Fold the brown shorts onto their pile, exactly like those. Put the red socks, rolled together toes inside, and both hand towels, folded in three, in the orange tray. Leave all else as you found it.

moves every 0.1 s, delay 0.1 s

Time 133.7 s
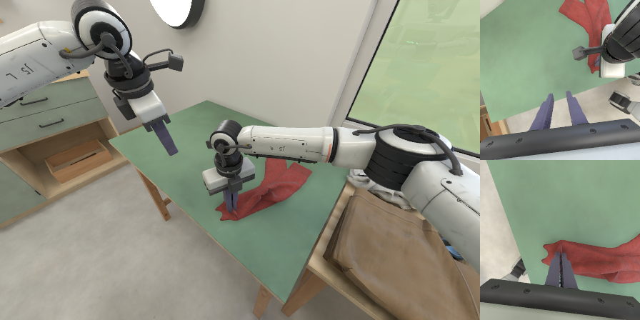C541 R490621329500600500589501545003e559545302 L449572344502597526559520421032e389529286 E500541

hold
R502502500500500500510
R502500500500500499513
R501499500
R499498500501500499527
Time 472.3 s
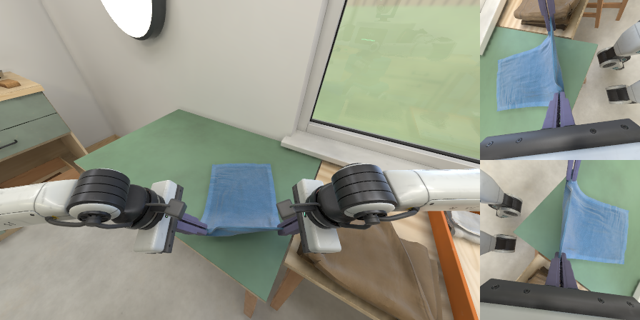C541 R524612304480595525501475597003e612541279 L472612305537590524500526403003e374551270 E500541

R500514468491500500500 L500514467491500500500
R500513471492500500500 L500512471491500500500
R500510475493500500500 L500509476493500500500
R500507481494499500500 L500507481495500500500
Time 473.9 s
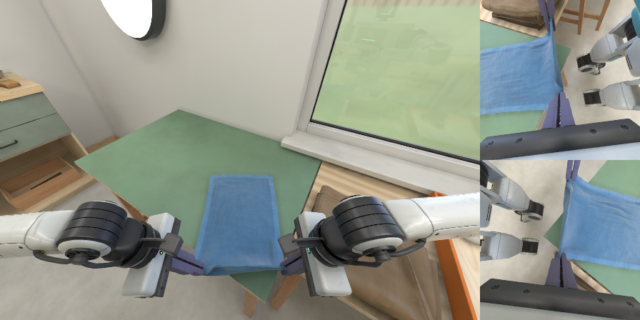C541 R524620286480597509501491600003e612547278 L472620286538592509500509400003e373554267 E500541

hold
hold
hold
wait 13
R501500497497500500500 L501500497497500501500
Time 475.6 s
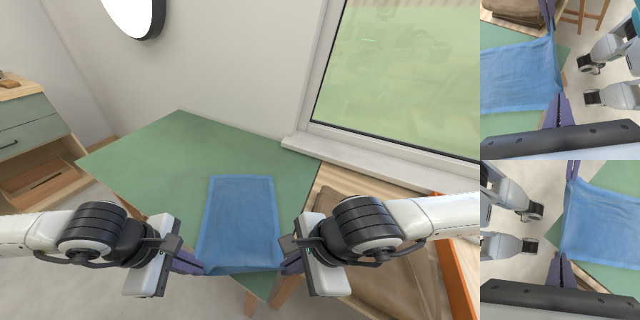C541 R524621286480597509501491600003e612546279 L472620286538592509500509400003e373554267 E500541

R502500494494499500500 L502500494494501501500
R504500491490499500500 L503501491490501500500
R504500489488500500500 L503501488488500500500
R503500490490500501500 L503500490490500500500
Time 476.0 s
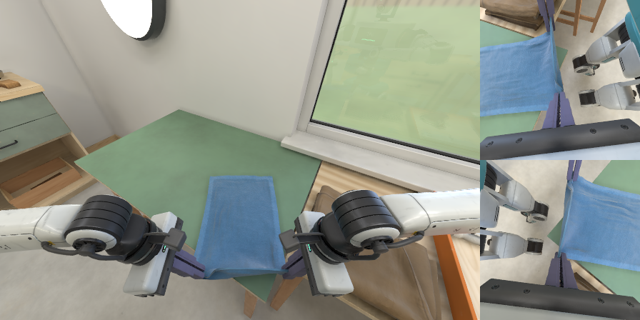C541 R525621284480598501500499600003e613545278 L473621284537593501500501400003e374555269 E500541

R502500492493500501500 L502500493493500500500
R501500496496500500500 L501500496496500500500
R501500499
hold
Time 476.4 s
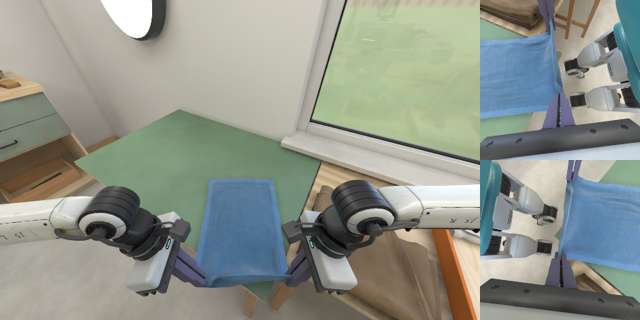C541 R526621280479597490500511599003e614546277 L474621281538592490500490401003e375555271 E500541

hold
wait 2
L500501500
hold
L500501500
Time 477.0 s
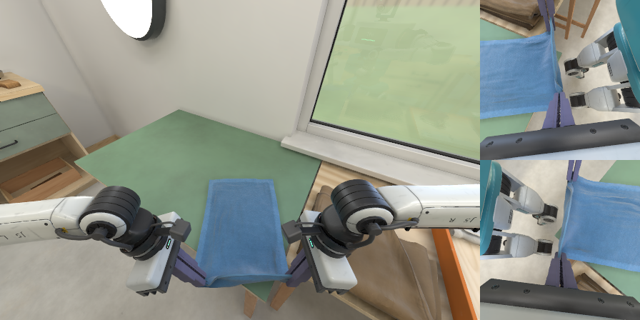C541 R526621280479597490500511599003e614546277 L474621281538592490500490401003e375555270 E500541

hold
hold
R500495503499500500500 L499495502499500501500
R500490506498500500500 L499489505498500501500
R501485509497500500500 L500484509497500501500e504490508
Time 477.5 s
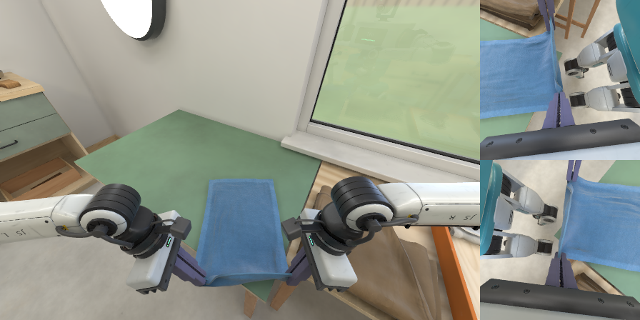C541 R526619281479597489500511599003e614545277 L474619281537592490500489401003e376555271 E500541

R501482513496500500500 L500481513496500500500e506489509
R500480518495500500500 L500480517495500500500e507490510
R500481523495500500500 L500482522494500500500
R500484528495500500500 L500484527494500500500
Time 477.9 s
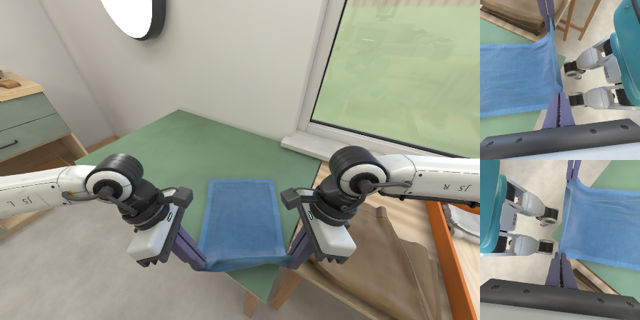C541 R526610289479596482500518598003e612541280 L474610289537591483500481402003e378550276 E500541

R500487531494500500500 L500487531494500500500
R500491533494500500500 L500491533495500500500
R500494534494500500500 L500494534495500500500
R500500533494500500500e483498514 L500500534494500501500
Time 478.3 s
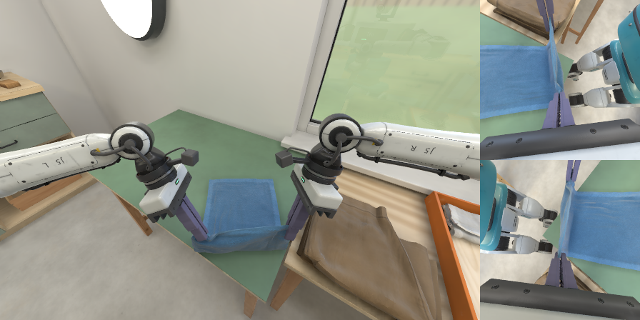C541 R526606302479594474500526596003e608540284 L474606302537590476500474403003e383549280 E500541

R500506532494500500500e481501514 L500506533493500501500
R500512532494500500500 L500513531494500500500
R501517531494500499500 L500517531494500500500
R501520528494500499500 L500520529494499501500
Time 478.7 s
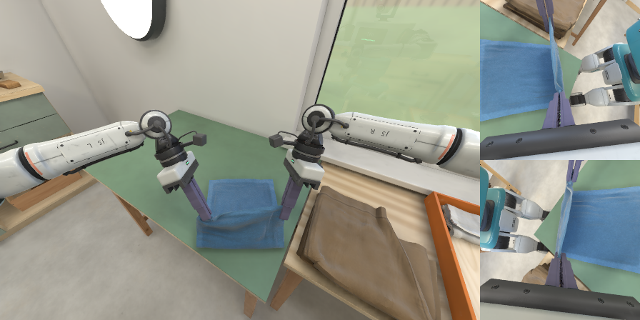C541 R526611318479591463499537593003e595543292 L474611318537586465499463407003e395552290 E500541

R500521526494500500500 L500522527494499501500
R500523524494501500500 L499524524494500500500
R500525522495501499500 L499525522495500500500
R500524518496500499500 L499524518496499501500
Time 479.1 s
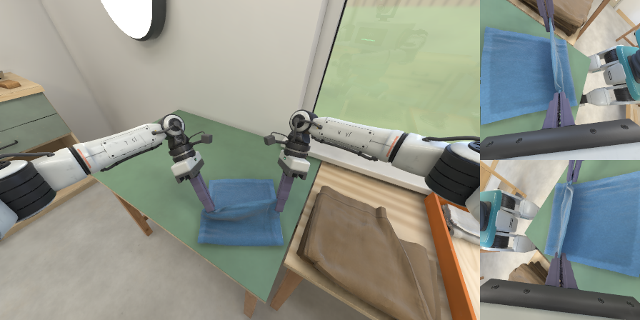C541 R526619327479587455500546589003e585548296 L474619327537582458499455411003e405556294 E500541

R501521514497500500500 L499521514497499501500
R501517510498500500500 L500517510497500501500
R500512507498500500500 L500513506
R500507503 L499507503
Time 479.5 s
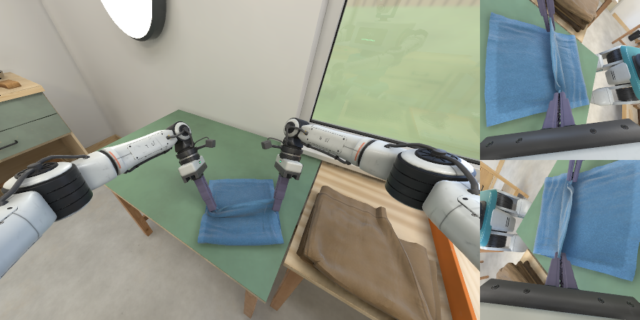C541 R526628333479585451499550587003e572554299 L474628333537580453500450414003e417559297 E500541

R500502501 L499502501500500500500
hold
hold
hold
hold
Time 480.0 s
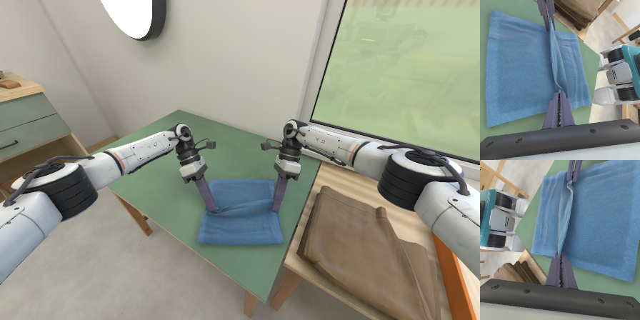C541 R526629333479585451499550586003e570555300 L474629333537580453500450413003e419560298 E500541

hold
R501499501500500500510 L499500500499500500510
R501499501500501500505 L499500501499500500505
R501500501500501500510 L500500501500500500510
R500499502 L499499502
R500499503499500500517 L498499503500500500506
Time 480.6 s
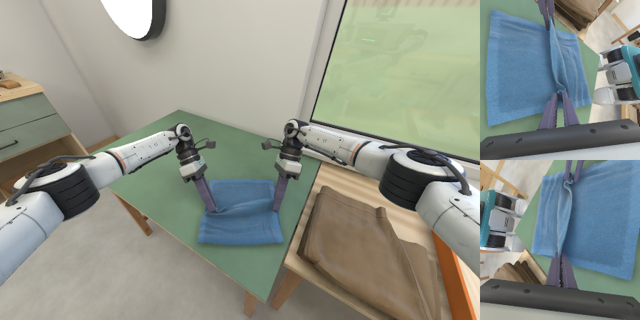C541 R526629334479585451500550587009e570555300 L474629334537580453500450414013e420560298 E500541

R500499504 L499499503
R500499503500500499504 L499498504500500500505
R500498504502500499500 L499498505502500501500
R500497505504500500504 L499498505504500502504
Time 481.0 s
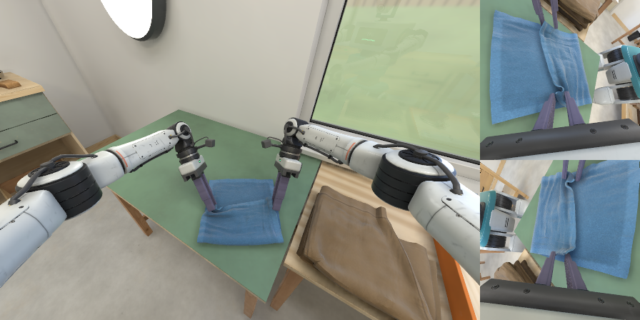C541 R526628335479584451501551586024e567555300 L473628335537580453500449414024e421559298 E500541

R500497506504500500500 L498497506504501502500
R500496508504500500504 L497496507504501502504
R499496508504500500500 L498496508504501502500
R500495509505500500500 L497495509505501503500
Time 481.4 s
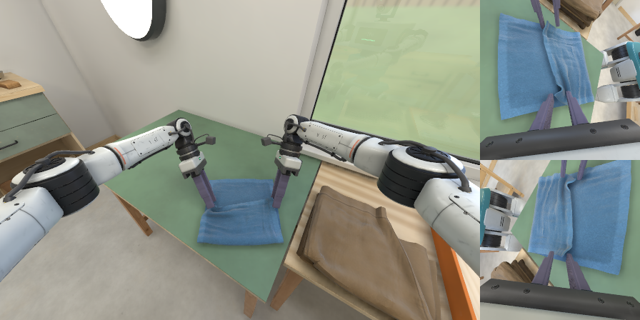C541 R526627338479587456501545589032e569553300 L473627338534584457500455411032e420557299 E500541

R500493510507500499500 L498493511507502504500
R501491512508499498505 L498491512508502505505
R500490513509499498500 L498489513509502505500
R500488514509499498500 L497489514509502505500
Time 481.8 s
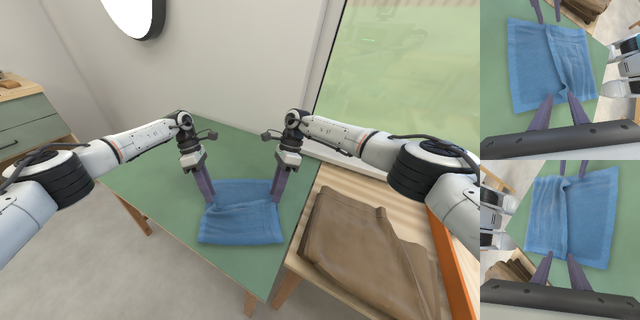C541 R526624343481592464501536593037e572550300 L471624343528589465500464407037e419554299 E500541

R500489515509499497500 L497489515509501505500
R500491516509500497503 L498491515509501505503
R500494516508500498500 L498495516508501505500
R500497516507499498500 L498498516507501505500
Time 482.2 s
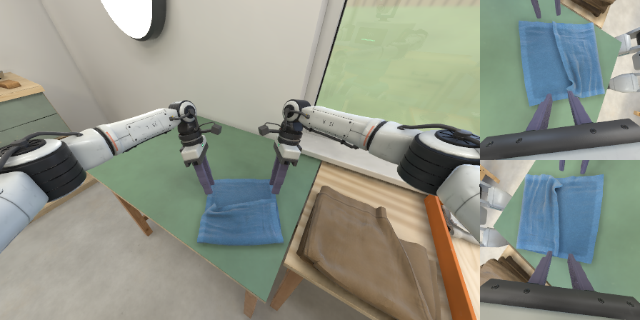C541 R526619349485596477501523597040e574545300 L470619349520595478500477403040e418549300 E500541

R500501515506499498500 L498501515506501504500
R500504515505500497500 L499503515505501504500
R500506515504500497500 L499505516504501504500
R500508516503500498500 L499507516504501503500
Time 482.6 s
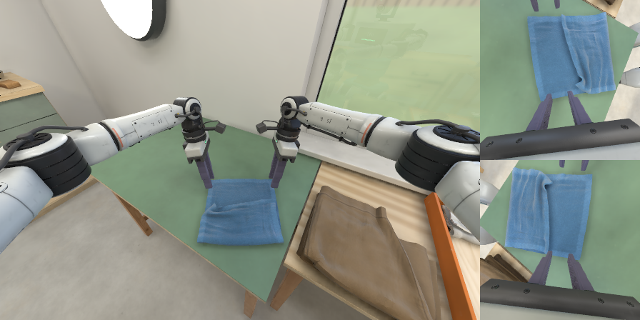C541 R526619356489598486501514599040e572544301 L469619356513598486500486401040e422547301 E500541

R500510516504500498500 L499510516504500503500
R499511515504499497503 L499511515504500504500
R500511514504499497500 L500511514503500503500
R500510512503500498500 L500511512503500502500
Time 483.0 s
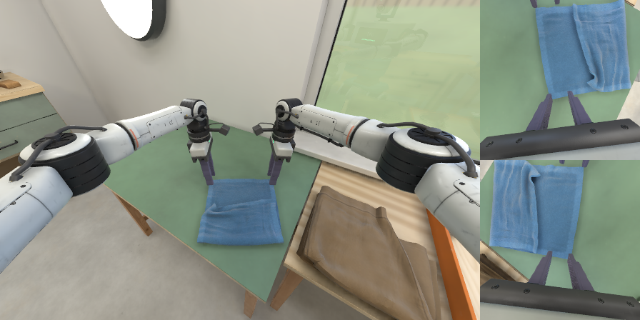C541 R526623363493599491500509600040e564546302 L469623363508599492500492400040e430548302 E500541

R500509510502500499500 L500510509502500502500
R499507507502500499503 L499507507502500502500
R500504504501500499503
R500501501501500500503 L500501501
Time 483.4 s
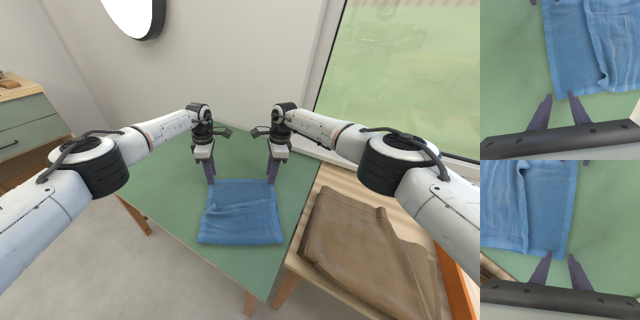C541 R526627367495600495500505600040e558548302 L469627367505600495500495400040e437550302 E500541

R500500500500500500503
R501499500500500500500
hold
hold
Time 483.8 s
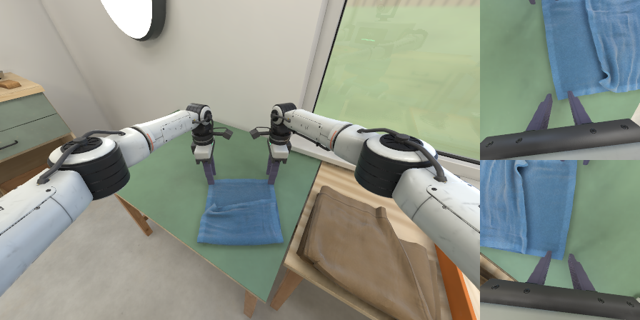C541 R526627367495600495500505600043e558548302 L469628367505600495500495400040e437550302 E500541

hold
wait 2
R500499499 L500498498500502500500
R500498497 L501497496501504500500
R500496494501500500500 L501495493501506500500
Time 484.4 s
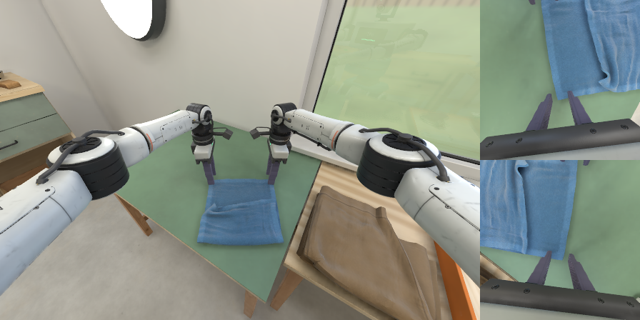C541 R526627367495600495500505600043e558548302 L469627367505600495499495400040e436550302 E500541

R499495492502500500497 L501494490501508500500
R500495490 L501493487501510500500
R500495487501500499500 L501494485501511500500
R500495487501500499500 L501494484501511500500
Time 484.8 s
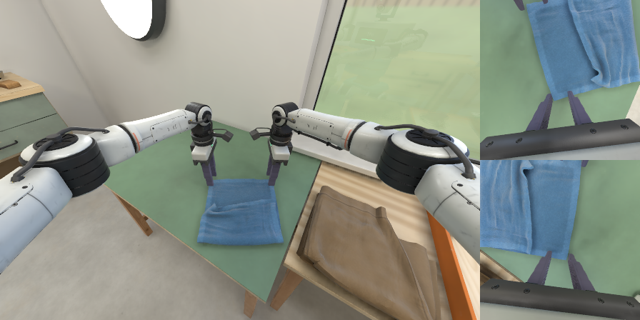C541 R526625363495600498501502600040e569545301 L470625362504600497485498401040e425547301 E500541

R500496487501500500500 L502495484501512500500
R500498486501500500500 L502497484501512500500
R500499485501500499500 L503499483501512500500
R500499484501500499500 L503500480502512500500
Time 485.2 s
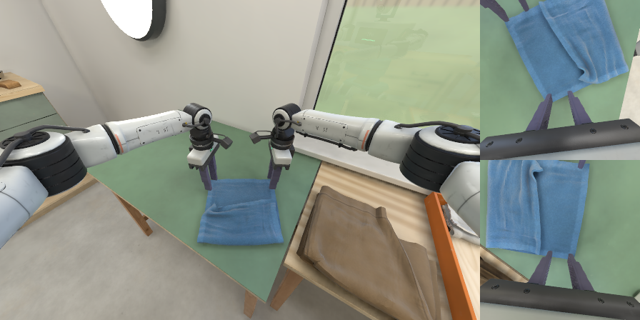C541 R526624358496600500500500600040e575543300 L470623356503600499469500405040e419546300 E500541

R500500483502500499500 L504500478502512500500
R500501482502500499500e514493496 L504501477502512500500
R500502481501500499500 L505502477501512500500e489497497
R500502483501500499500 L504502480501512500500
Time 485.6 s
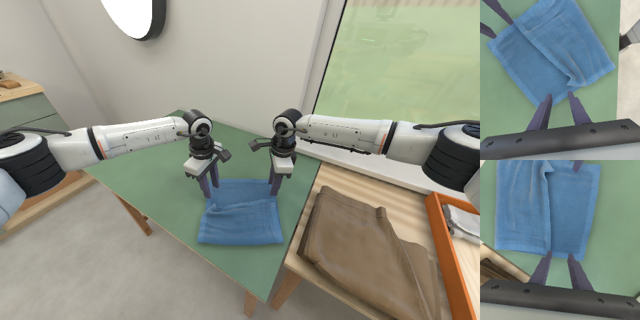C541 R526623349498600503500497600040e583540298 L472623345503600502450503413040e411545298 E500541

R500503486501500499500 L503502483502512500497
R500503490501500499500 L502503488502510500500
R500504495 L501504494501506500500
R500505497 L501506497500503500500
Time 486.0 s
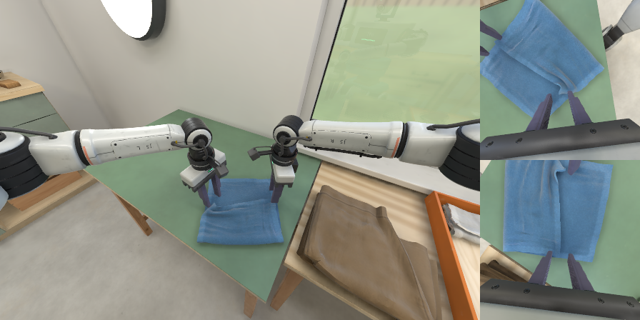C541 R526624344500600505500495600040e585540297 L473624339503600504437506423037e408545297 E500541

R500507498500500500500 L500507498
R500508499 L500509498
R500509499 L500510499
R500509499 L500510499
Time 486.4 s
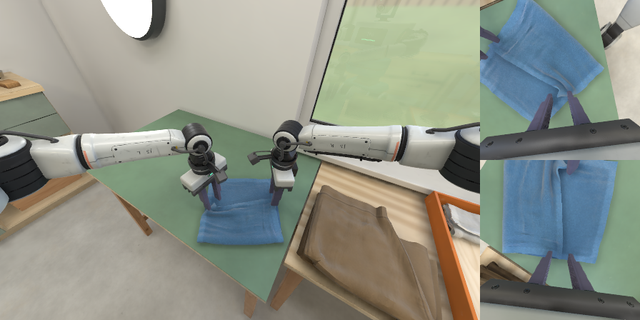C541 R526627343500600505501495600040e585541297 L473626338504600504436506424037e408546297 E500541

R500508499 L500508500
R500506500 L500507500
R500505500 L500505500
hold
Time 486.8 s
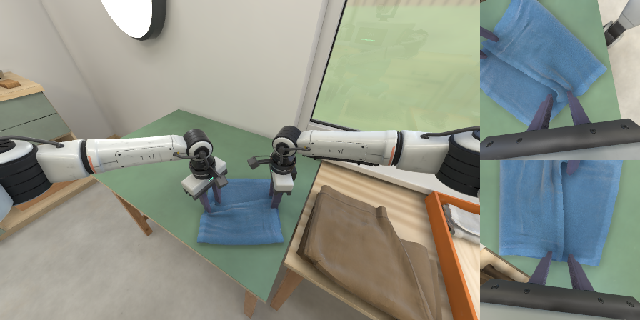C541 R526630343500600505501495600040e585543297 L473630338504600504436505424037e408548297 E500541

hold
hold
R500501500500500500496 L500502500500500500496
hold
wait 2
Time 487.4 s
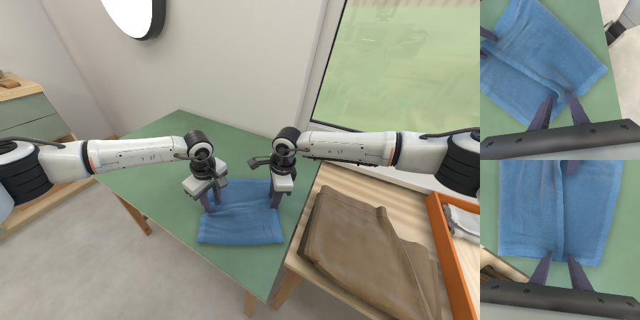C541 R526631343500600505500495600036e585543297 L473631338503600504436505424037e408548297 E500541

hold
hold
R500501500500500500495 L500501499500500500496
R500501499 L499501499
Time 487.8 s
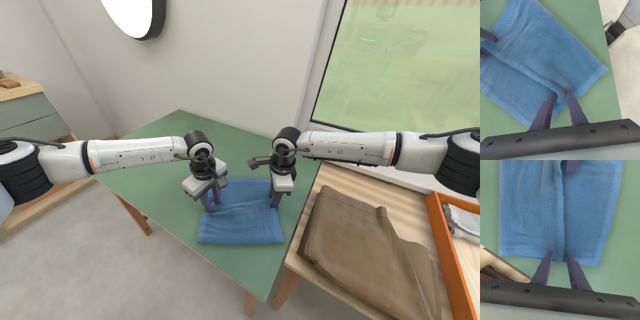C541 R526631343500600505500495600031e585543297 L473631338503600504436505424029e408548297 E500541

R500501498500500500496 L498501498500500500496
R500501498 L498501498
R500501498500500500495 L498501498500500500496
R500501497
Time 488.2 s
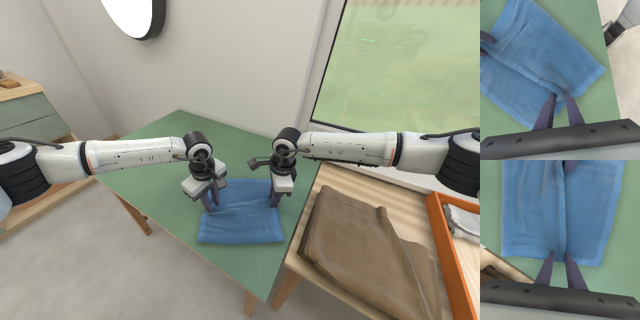C541 R526631342500600505500495600022e585543297 L473631337503600504436505424021e407548297 E500541

R500501497500500500496 L499501499500500500496
R500501498 L498501498
R500501498500500500496 L498501498500500500497
R500501497 L498501498
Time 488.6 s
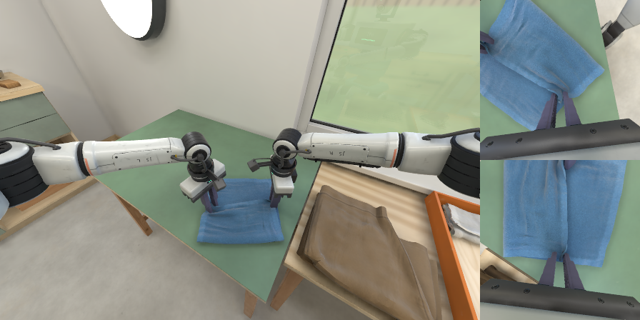C541 R526631341500600505500495600014e586543297 L472631336503600504436505424014e407548296 E500541

R500501497500500499493 L498501499500500500493
R500501498500500499493 L498501499500500500493
R500502497500500500500 L499500498
R500502496 L498500497
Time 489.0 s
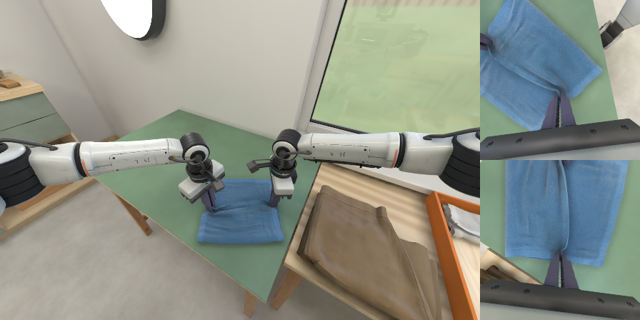C541 R526631340500600506501494600005e586542297 L471631335504600504436506424005e405548296 E500541

R500502496
L499501499
hold
hold
hold
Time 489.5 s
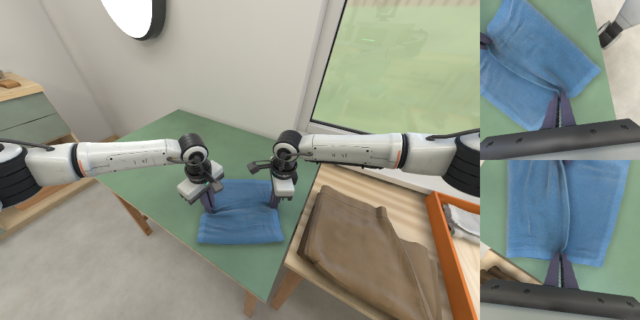C541 R526631339500600506501494600005e587542297 L471631335504600504436506424005e405548296 E500541

R500500498499500500500 L500498500499498500500
R500497497498500501500 L500496499498496500500
R500494497498500501500 L500493498498493500500
R500492497497500501500 L500491498497491500500
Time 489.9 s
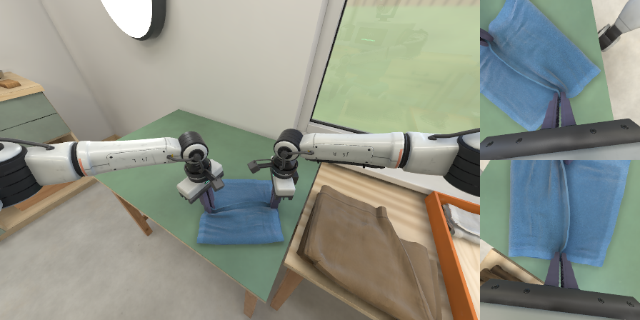C541 R526629338499600504501496600004e587542296 L471629334503600502440504420005e405547296 E500541

R500490495496499502495 L499489498496489500500
R500488494496499502500 L499488497496488500500
R500488494496500502500 L499488496495487500500
R500489494494501502500 L498489495494487500500
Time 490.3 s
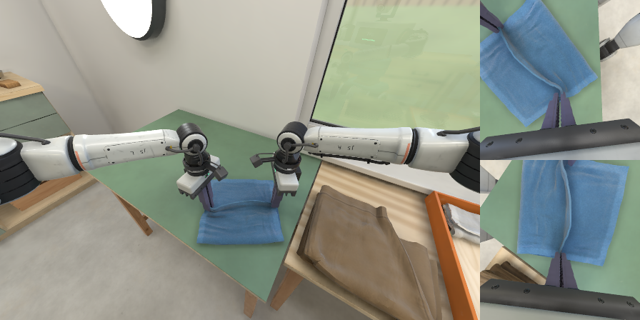C541 R526625336497600499500501600003e588541296 L470625333503600497453499412005e405546296 E500541

R500490493493501502500 L499490495493487500500
R500490492493500502500 L499491495493487500500
R500490492493500502500 L498491494493488500500
R500491492493500502500 L498490494494488500500
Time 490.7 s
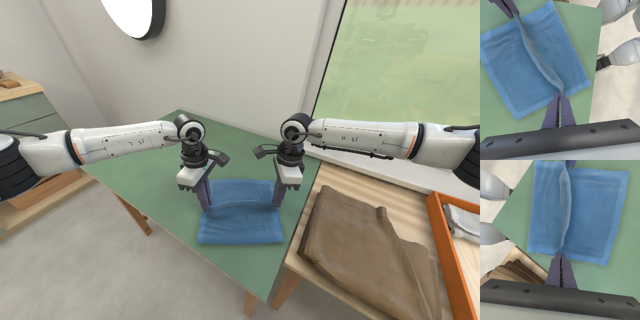C541 R526620332493599488500512599003e589540295 L470620330505599487474488404005e405544296 E500541

R500492491494500502500 L498491494494487500500
R500492491494500501500 L498492494493488500500
R501494492494500501500 L498494494494489500500
R500495493495500501500 L499495495495491500500
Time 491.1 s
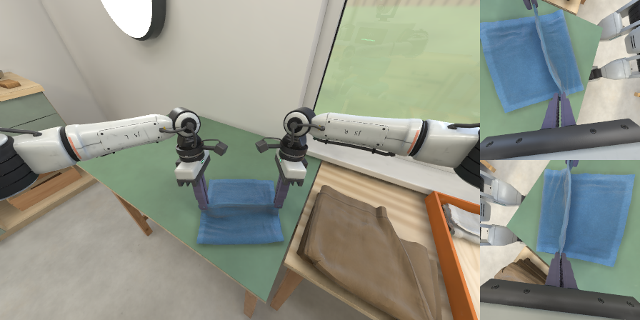C541 R526616329491597479500521598003e589540295 L469616328509597479492479402005e404544296 E500541

R500497494496500501500 L499497496496493500500
R500498496 L499498497497495500500
R500499498499500500500
R500499499499500500500
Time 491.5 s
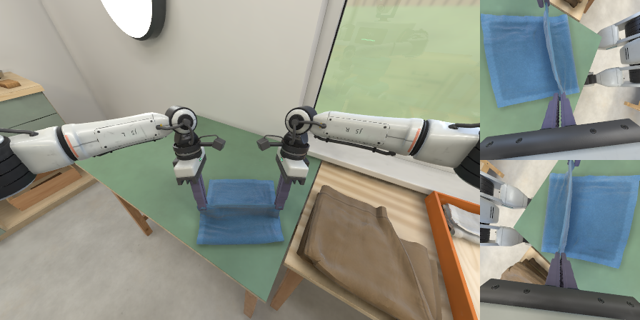C541 R526615327490596476500524597003e590540295 L469615326510596475500475403005e404544295 E500541

R500500500
hold
hold
hold
R500495496 L500495496501500500500
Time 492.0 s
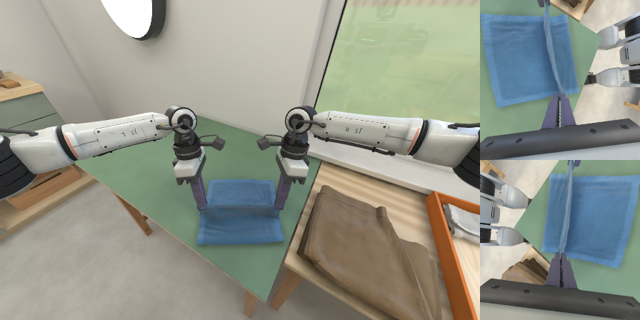C541 R526615327490596475500525597003e589540295 L468615326510596475499475403005e404544295 E500541

R501490492501500501500 L500491492
R501486487502501501500 L500486488501499499500
R501484483e514488492 L500484484501499499500
R500484478501500501500 L499484479502500499500
